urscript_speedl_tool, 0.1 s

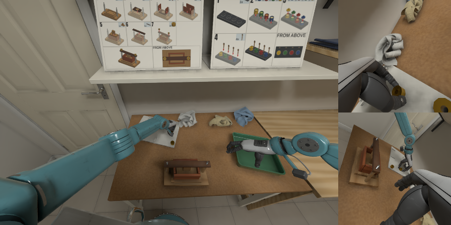R 329 494 231, 0 100 0, -81 0 58, 96, tips 15 -12 123, 21 106 124, 4 106 125. L 18 661 499, 0 100 0, -57 0 -82, 11, tips 15 -28 124, 15 -65 125, 6 -44 67. Base. Head 11 43. Camera 686, 0 68 73, 100 0 0

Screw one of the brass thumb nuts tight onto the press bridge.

speedl(in_tool([0.000, 0.000, 0.000, 0.00, 0.00, 0.00]), a=5) # right
rq_move(0) # right
set_thumb([0.000, 0.000, 0.000]) # right
set_index([0.000, 0.000, 0.000]) # right
set_middle([0.000, 0.000, 0.000]) # right
speedl(in_tool([0.000, 0.000, 0.000, 0.00, 0.00, 0.00]), a=5) # left
rq_move(255) # left
set_thumb([0.000, 0.000, 0.000]) # left
set_index([0.005, 0.015, -0.004]) # left
set_middle([0.001, -0.001, -0.018]) # left
set_base([0.000, 0.000, 0.00])
set_head([0.00, 0.00])
